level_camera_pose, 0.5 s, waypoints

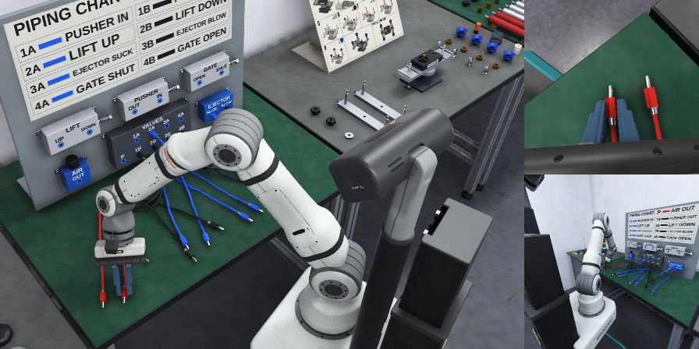R -277 1207 848, 6 88 -47, -99 0 -12, 13. Base. Camera 1222, 3 69 72, 100 -4 0
R431802462506588453401500488013 B500500500

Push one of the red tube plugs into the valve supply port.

R431793464503588453400500494000
